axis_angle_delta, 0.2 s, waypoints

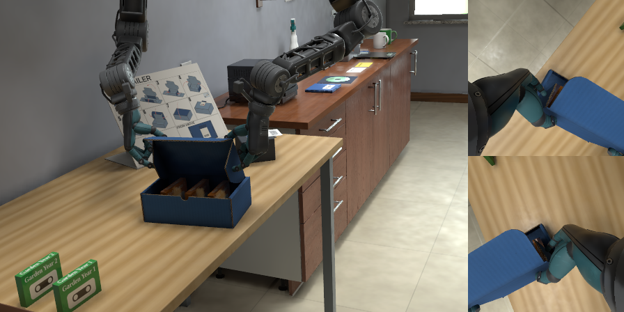R 356 -105 158, -19 78 -60, 39 -50 -78, 34, tips 15 12 124, 15 80 126, 6 43 74, -10 40 66. L 366 91 161, -23 -77 -59, -42 -47 78, 35, tips 15 -11 124, 15 -80 126, 6 -43 75, -10 -40 66. Base. Camera 1767 547 644, -90 -29 -31, -28 96 -7

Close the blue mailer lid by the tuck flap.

right position: 1.7 -0.3 -2.3; rotation: 0.21 0.94 -0.26 7.7; gripper: 3.3; thumb: -0.1 0.0 0.0; index: 0.1 -0.1 0.0; middle: 0.0 0.0 0.0; ring: 0.0 0.0 0.0
left position: 1.7 0.2 -2.2; rotation: -0.18 0.93 0.32 7.9; gripper: 2.4; thumb: 0.1 -0.9 -0.1; index: 0.1 0.7 -0.1; middle: 0.0 0.0 -0.3; ring: 0.0 0.0 -0.3
base: 0.0 0.0 0.0
